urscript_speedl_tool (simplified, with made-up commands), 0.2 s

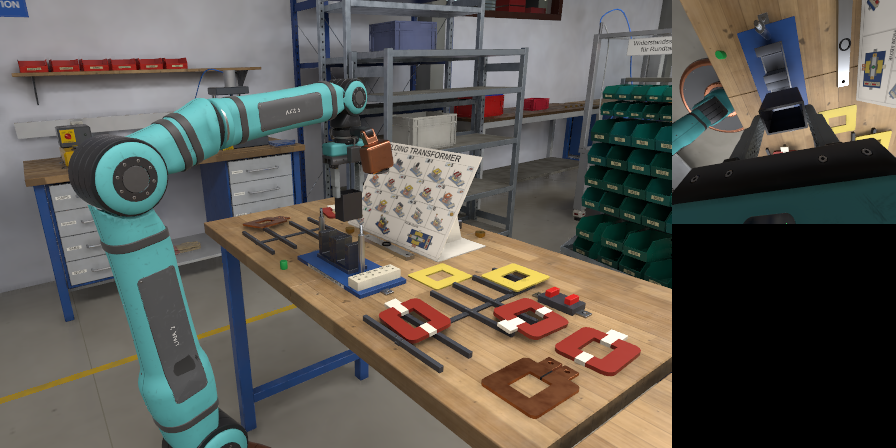R 21 284 1129, 1 100 0, 84 -1 54, 57. Base. Camera 495, -1 31 95, 100 3 0

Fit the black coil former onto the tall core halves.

speedl(in_tool([0.057, -0.031, 0.139, -0.02, 0.02, -0.03]), a=5)
rq_move(146)
set_base([0.000, 0.000, 0.00])
